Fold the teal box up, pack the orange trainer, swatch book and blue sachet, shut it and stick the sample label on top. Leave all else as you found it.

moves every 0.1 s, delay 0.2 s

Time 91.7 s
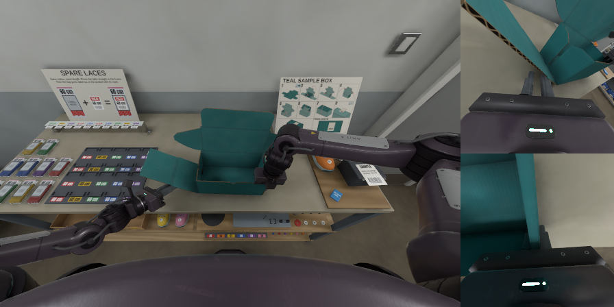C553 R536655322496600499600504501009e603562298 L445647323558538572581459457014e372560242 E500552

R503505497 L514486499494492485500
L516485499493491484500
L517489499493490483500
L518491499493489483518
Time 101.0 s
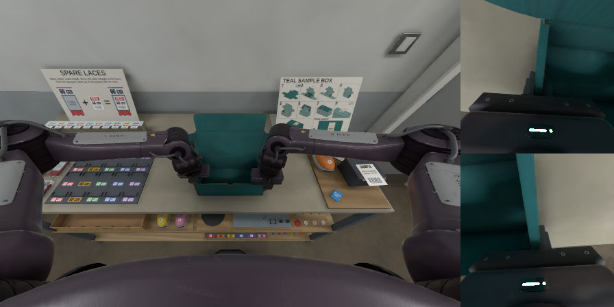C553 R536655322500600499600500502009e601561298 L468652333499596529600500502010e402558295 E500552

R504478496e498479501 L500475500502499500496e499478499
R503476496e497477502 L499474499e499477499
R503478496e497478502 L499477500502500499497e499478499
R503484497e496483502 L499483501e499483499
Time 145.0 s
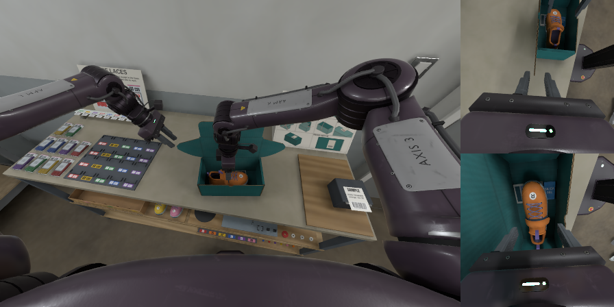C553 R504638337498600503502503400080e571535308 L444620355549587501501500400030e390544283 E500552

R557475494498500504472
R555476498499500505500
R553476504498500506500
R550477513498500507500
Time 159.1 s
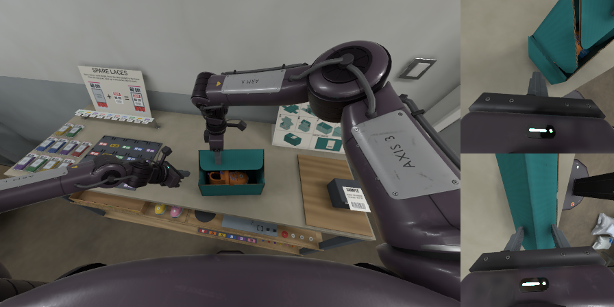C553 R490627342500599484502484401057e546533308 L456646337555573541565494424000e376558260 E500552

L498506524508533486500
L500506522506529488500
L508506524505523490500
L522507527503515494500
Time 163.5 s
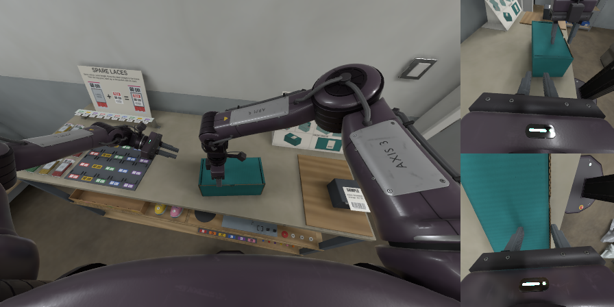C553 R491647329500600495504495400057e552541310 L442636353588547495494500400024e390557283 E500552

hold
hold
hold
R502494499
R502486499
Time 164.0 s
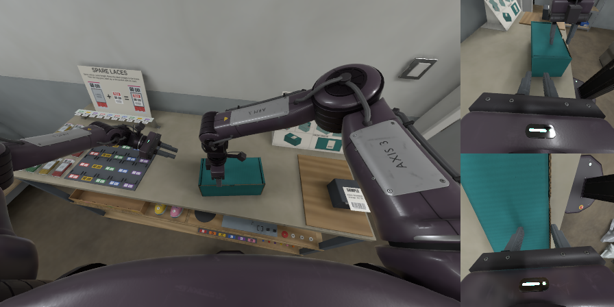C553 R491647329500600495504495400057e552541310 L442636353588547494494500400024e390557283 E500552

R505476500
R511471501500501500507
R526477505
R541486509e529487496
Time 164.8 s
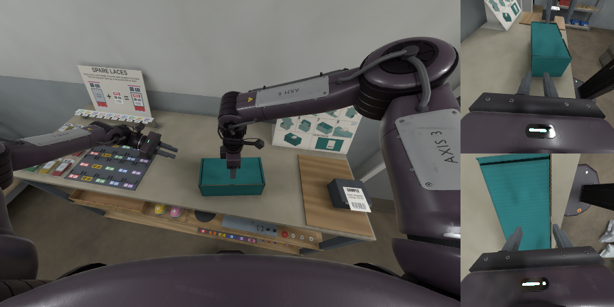C553 R511635334500600495502495400064e573531306 L442636353588547494494500400024e390557283 E500552

R562502502501501500500e542501485
R562502498502502500500e546508481
R563503496e549516477
R564503493502501499500e544514474
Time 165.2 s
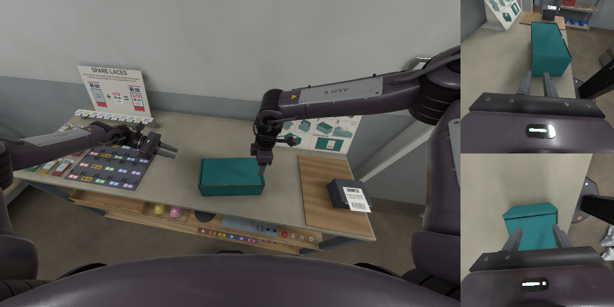C553 R538636337499600496501496400064e594532299 L442636353588547494494500400024e389557282 E500552

R563503490503502499500
R561503485503502500500e541514463
R559502482504501500500e540518457
R559503480505501499500
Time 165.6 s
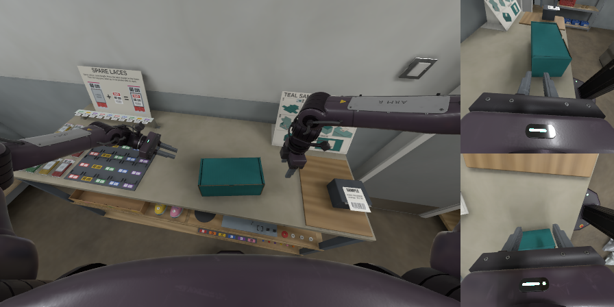C553 R566638334500600500498500400064e615537283 L442636353588547494494500400024e389557283 E500552

R558503476506502499500
R555503473507502499500e528525438
R553503470509502499500e522532429
R552503468511502499500e513535421
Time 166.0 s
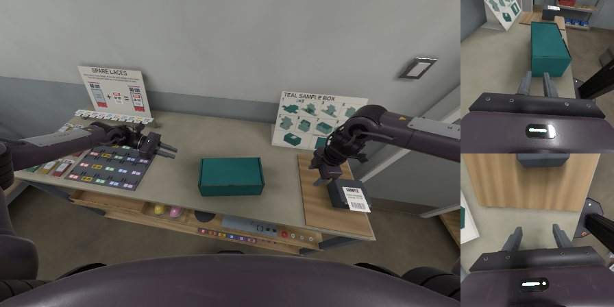C553 R592639326500600508496508400064e631547257 L442636353588547494494500400024e389557283 E500552

R547503467514502499500e501528415
R542504465516502499500e489514414
R538503465520502498500e477498412
R532502467524503498500e466487417
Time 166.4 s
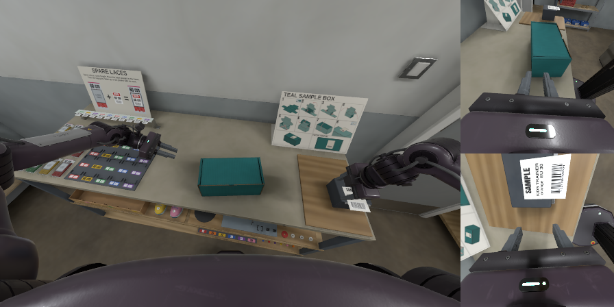C553 R614641312501596527494527404064e631559219 L441636353588547494494500400024e389558283 E500552

R526500471524503497500e463484432
R517499478520502497500e470487455
R509499486514501499500e482492477
hold
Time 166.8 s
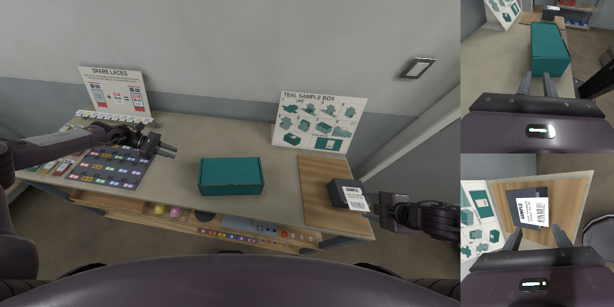C553 R628642299506582557492557418064e617553190 L442636354588547494494500400024e389558284 E500552

hold
R500500500
hold
R501504502
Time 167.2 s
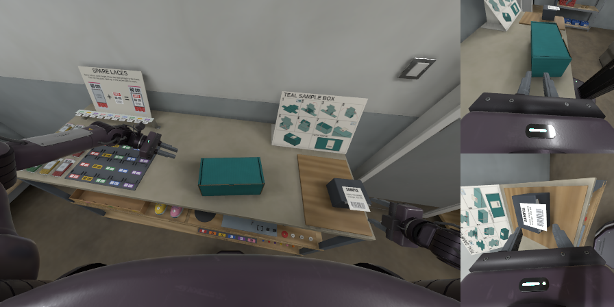C553 R629642297506577563492564423064e615552187 L442637354588547494494500400024e389558284 E500552

R502513510501499499500
R503519517
R503519518
R502516514
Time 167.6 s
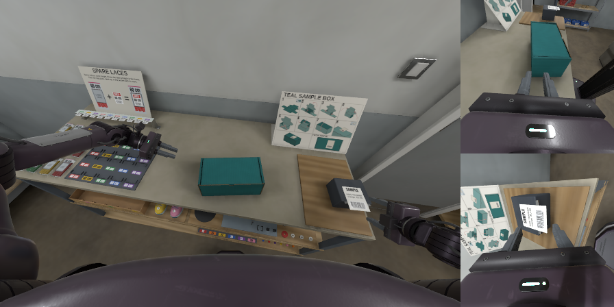C553 R630646300506577564493564424064e620555192 L442636354588547495494500400024e390558284 E500552

R501511508
R500505503
hold
R499500499
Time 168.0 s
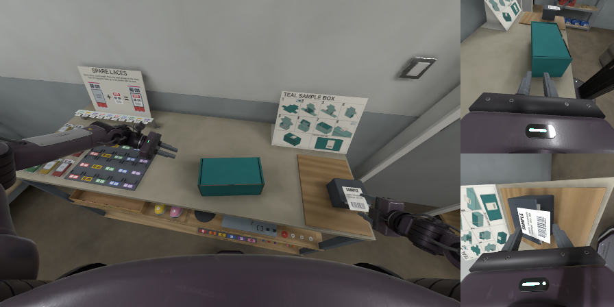C553 R631652306506577564493564424064e623557198 L442636354588547494494500400024e389557283 E500552

R499500499500500500497
hold
hold
hold
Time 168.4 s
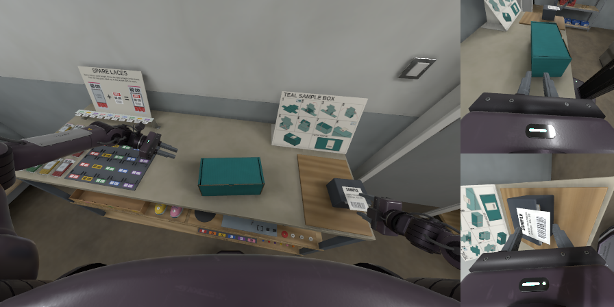C553 R631652306506576564493564424064e623557199 L442636354588547494494500400024e389558284 E500552

R500499499500500500497
hold
R499499499500500500497
hold
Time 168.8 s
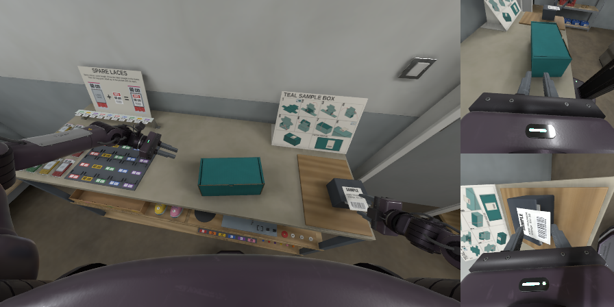C553 R631652306506577564493564424058e623557199 L442636354588547494494500400024e389558284 E500552

R500499499500500500497
hold
R500500499500500500497
hold
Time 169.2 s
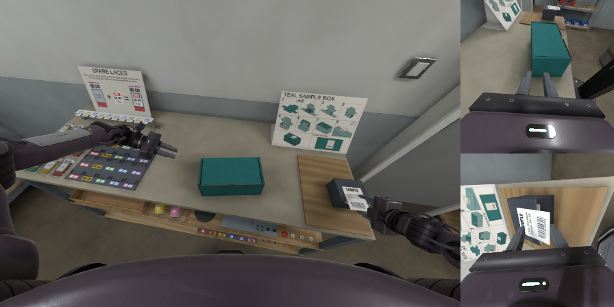C553 R631652306506577564493564424052e623557198 L442636354588547494494500400024e389558284 E500552

R499499499501500500497
hold
R500499499500500500497
hold
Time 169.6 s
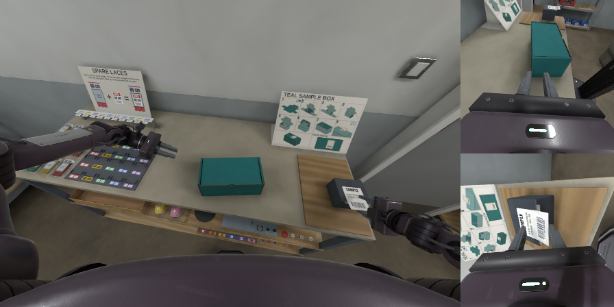C553 R631652306506576564493565424046e623557198 L442636354588547494494500400024e389558284 E500552

R500500499500500500497
Re500503500
R500499500500500500497
hold
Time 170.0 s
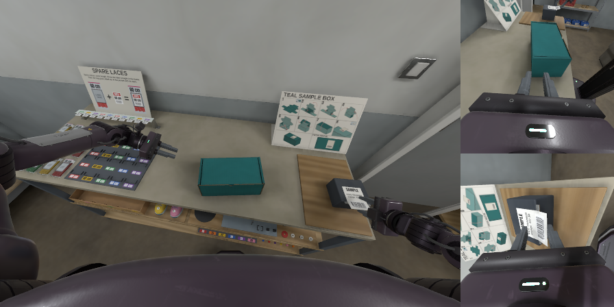C553 R631652306506577564493564424040e623557198 L442636354588547494494500400024e389558284 E500552

R500499501501500500497
hold
R500500501501499500497
hold
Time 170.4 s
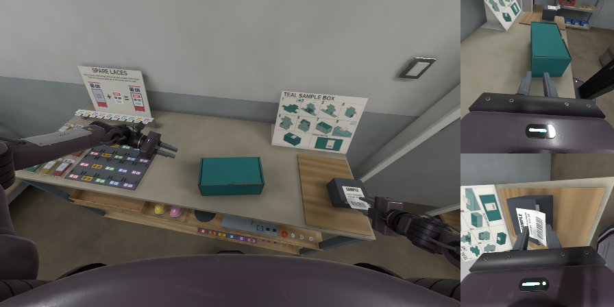C553 R631652306506577564492564424034e623557198 L442636354588547495494500400024e389557284 E500552

R500499502500500499497
hold
R500500502501500500497
hold
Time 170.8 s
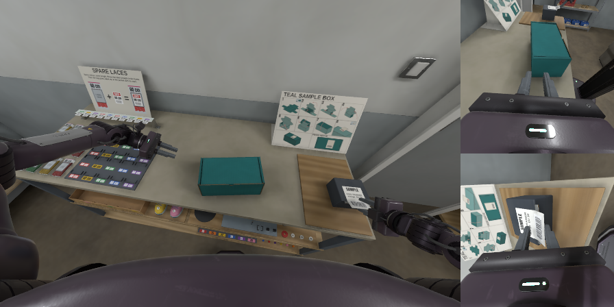C553 R631652306507577564493564423029e623557199 L442636354588547494494500400024e389558284 E500552

R500500500500500500497
R499499499500500500500
R499499498501500500497
hold
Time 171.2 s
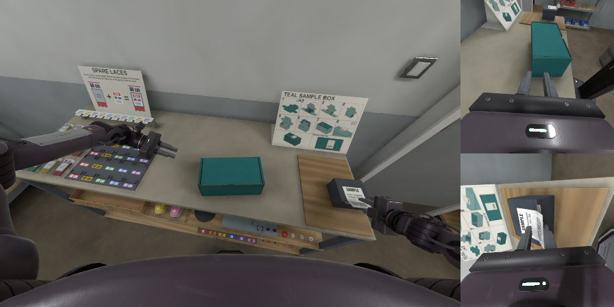C553 R631652306507577564493564424023e623557198 L442636354588547494494500400024e389557284 E500552

R500499498500500500497
hold
R500499499500500500497
hold
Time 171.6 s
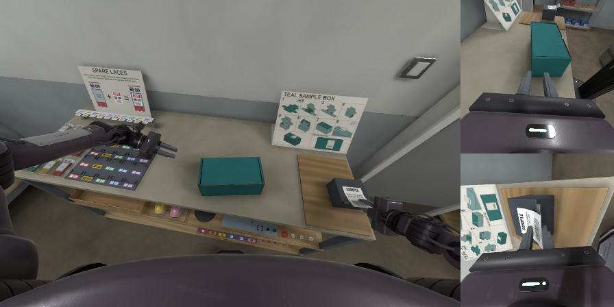C553 R631652306506576564493565424017e623557198 L442636354588547495494500400024e389557284 E500552

R499500499500500500497
hold
R500499499500500500497
hold
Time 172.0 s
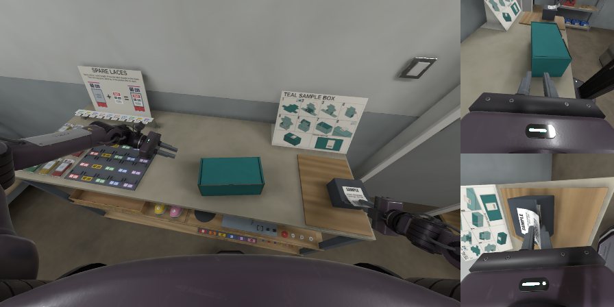C553 R631652306506576564493565424011e623557198 L442636354588547494494500400024e389557284 E500552

R500499499500500500497
hold
hold
R499498498
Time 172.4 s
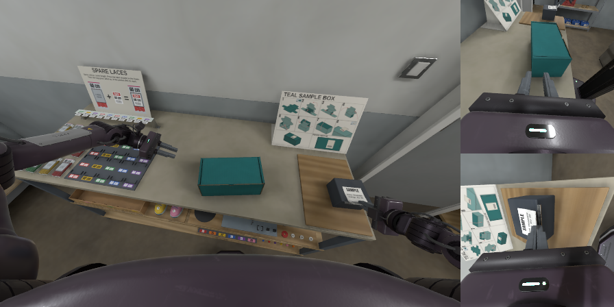C553 R631652306506576564493564424000e623557198 L442636354588547494494500400024e389557284 E500552

R499498498
hold
hold
hold
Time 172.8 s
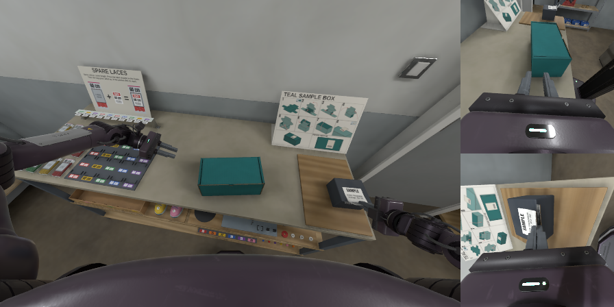C553 R631652306506576564493564424000e623557198 L442636354588547494494500400024e389557284 E500552

hold
hold
R499499499
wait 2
R499497500
R500494501
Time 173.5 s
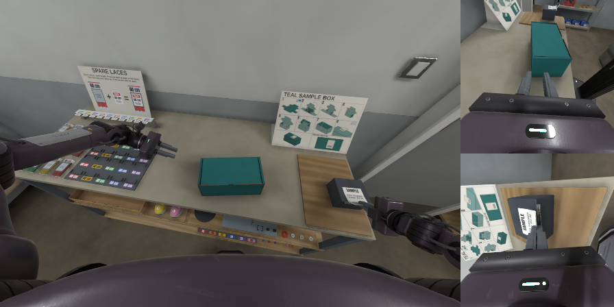C553 R631652306506576564493564424000e623557198 L442636354588547494494500400024e389557284 E500552

R500489502
R500486503
R500485504
R500483506e500502502
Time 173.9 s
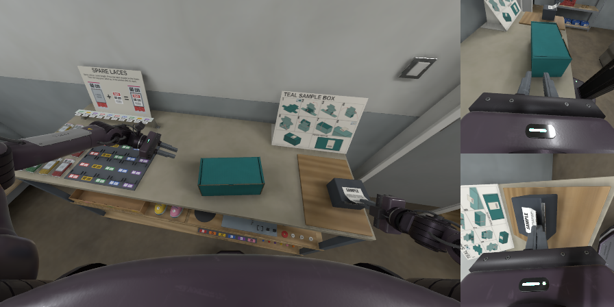C553 R631648307506576564493565424000e623556197 L442636354588547494494500400024e389557284 E500552

R500482509
R501481511
R501478511
R499474510
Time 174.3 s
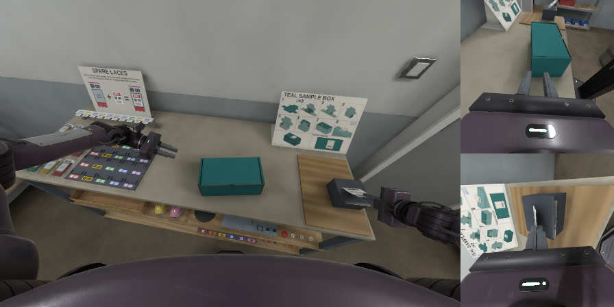C553 R631640311506576564493564424000e623556198 L442636354588547494494500400024e389558284 E500552

R492474514500499500500
R484477522e510503518
R474485534500499500500e517505532
R464492543500498500500e521502548
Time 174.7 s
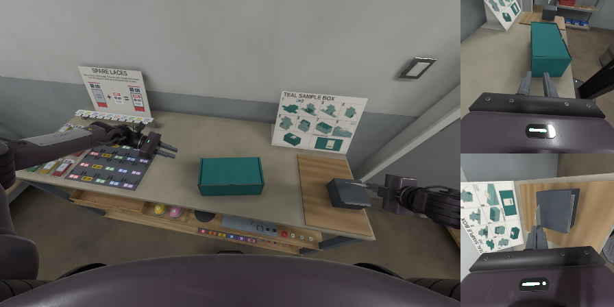C553 R628630319506577564493564424000e625556202 L442636354588547494494500400024e389558284 E500552

R456496545499498500500e521500557
R451497542
R448496537500498500500
R445497531500498500500
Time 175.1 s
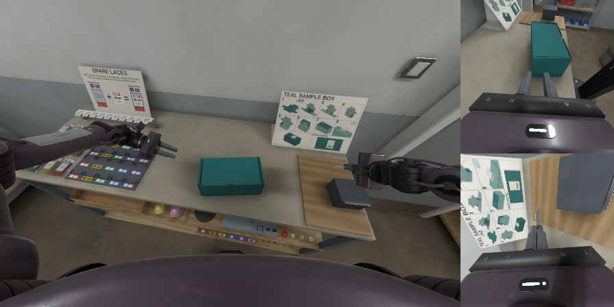C553 R609627338504577564495564423000e633556225 L442636354588547494494500400024e389557283 E500552

R442497527500498500500
R439497524500498500500
R438497518499498500500e484491567
R437497513
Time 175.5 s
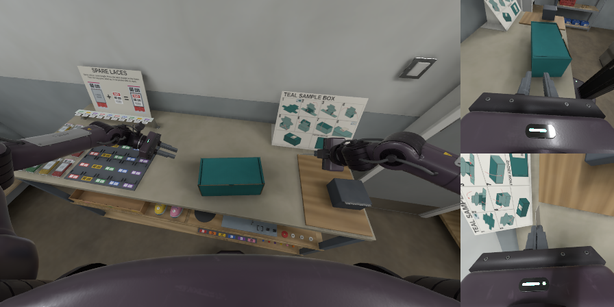C553 R583626351502577563498563423000e632553253 L442636354588547495494500400024e389557283 E500552

R436496509500498500500
R435497503
R435497497500498500500e460496556
R435498492e453496554
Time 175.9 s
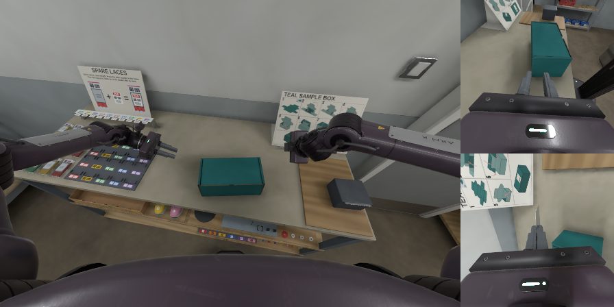C553 R555625355501578563500563422000e620550279 L442636353588547494494500400024e389557283 E500552

R436497487499498500500e448495548
R438498482
R440497478500499500500e440490534
R445497476500498501500e437475527
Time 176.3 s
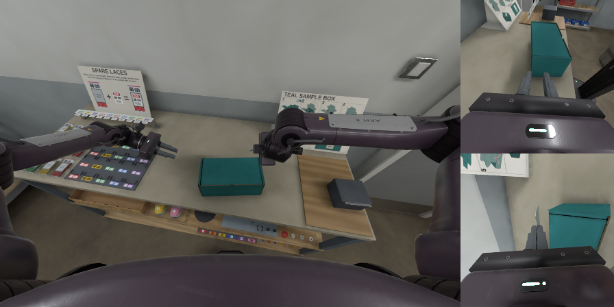C553 R526625350499578562502562422000e598548300 L442636353588547494494500400024e389557283 E500552

R460498480e447473516
R475499486e464480507
R489499493499500500500
hold
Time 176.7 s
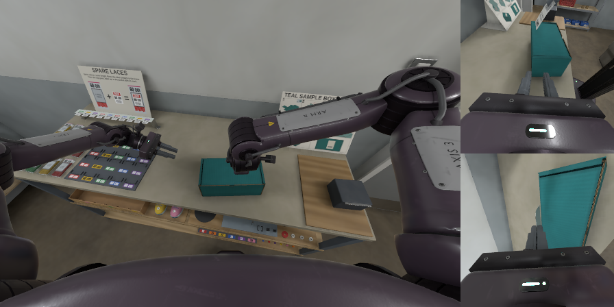C553 R508624342498578562503562422000e576538308 L442637353588546494494500400024e390557283 E500552

hold
hold
hold
hold
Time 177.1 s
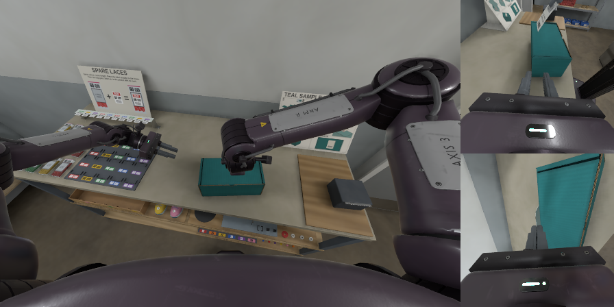C553 R507624341498579561503562421000e574538308 L442636353588547494494500400024e389557283 E500552

R501503498e500499500
R503507499500499501500e501497499
R504511501501498502500
R504513501
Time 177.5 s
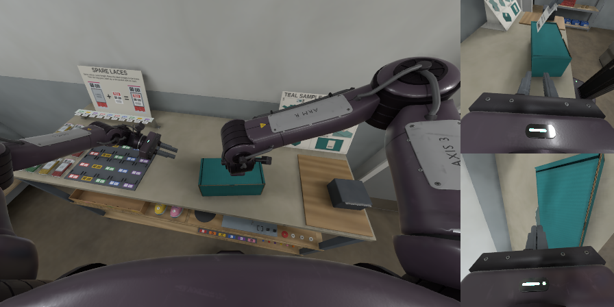C553 R507626341497579561503561421000e574537308 L442636353588546494494500400024e390557283 E500552

R503512500500499502500
R502508499
R502506495498499501500
R501506491497500500500
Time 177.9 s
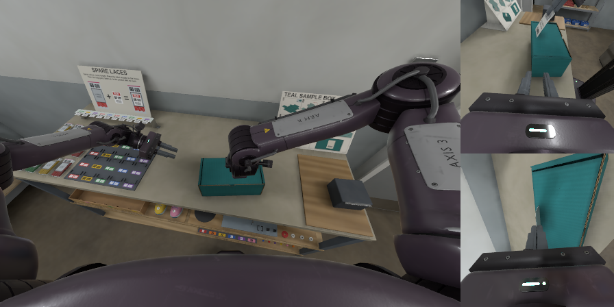C553 R508631342494578562503562422000e576540308 L442636353588547494494500400024e389557283 E500552

R501508489496500500500
R501509489496500500500
R502510491495500500500
R501510492494500500500
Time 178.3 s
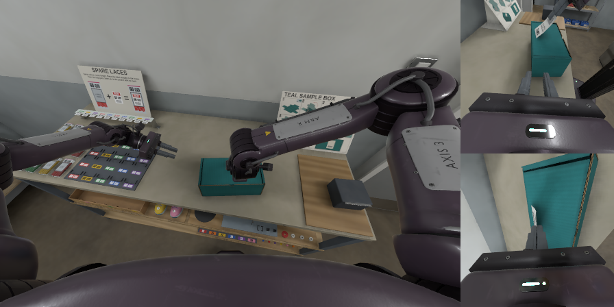C553 R508634338494582557504557418000e577542308 L442636353588547494494500400024e390557283 E500552

R501510493492500500500
R501511494489500500500
R501511496487500500500
R501511497486500499500
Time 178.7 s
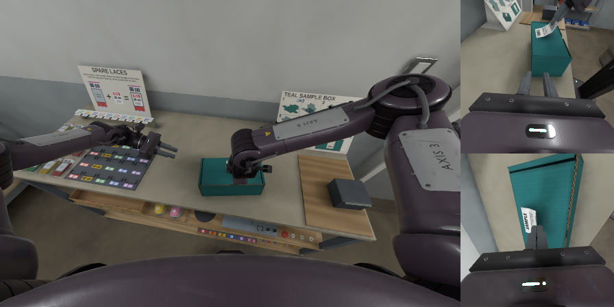C553 R508640336494589546504546411000e578544308 L442636353588547494494500400024e390557283 E500552

R501511498486500499500e498505501
R501509499487500500530e497502501
R501505500492500500500e497502501
hold
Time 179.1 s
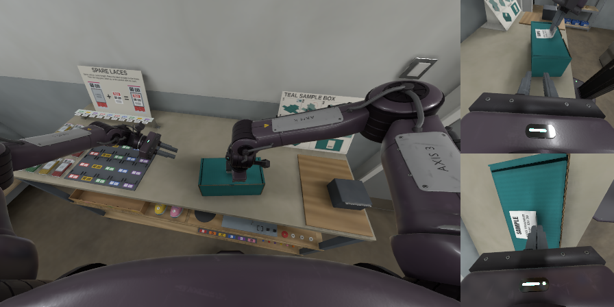C553 R508645335495596526504526404000e578546308 L442636353588547494494500400024e390557283 E500552

hold
hold
hold
hold
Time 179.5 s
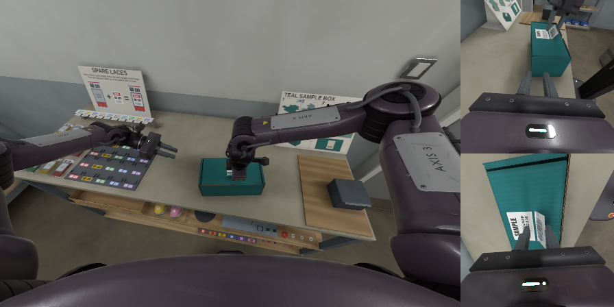C553 R508645335496597524505524403030e578547309 L442637353588547494494500400024e390557283 E500552

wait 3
R502499499
hold
R502500499
hold
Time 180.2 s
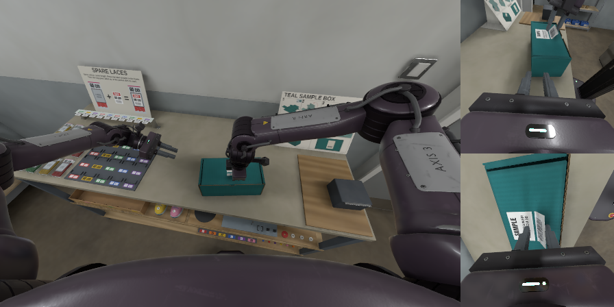C553 R508645335496597524505524403030e578547309 L442637353588547494494500400024e390557283 E500552

hold
R500496492496501499500
R499493485491501498500
R498494483490500498500
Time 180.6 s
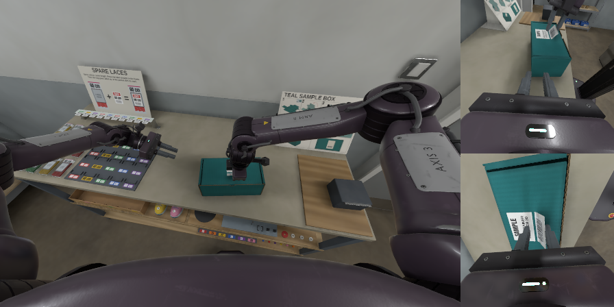C553 R509645335496597523504523403030e577547309 L442637353588547494494500400024e390557283 E500552

R500498484490500498500
R501503485490500498500
R502508486491500499500
R501510491494500500500
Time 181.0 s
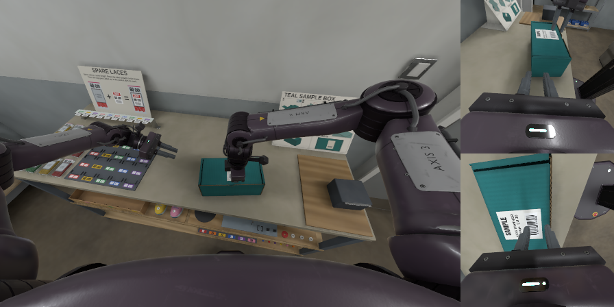C553 R508644328499600508504508400030e575547309 L442637353588547494494500400024e390557283 E500552

R501509495
R501507497
R501505498
R501504499501500500500
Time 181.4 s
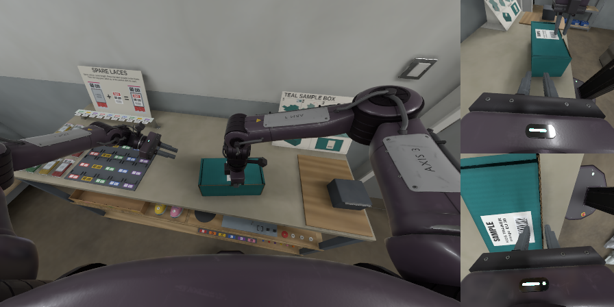C553 R508648325500600501505501400030e574550309 L442637353588547494494500400024e390557283 E500552

R501503499
R501497500 L501499500
R501492504
R501489519
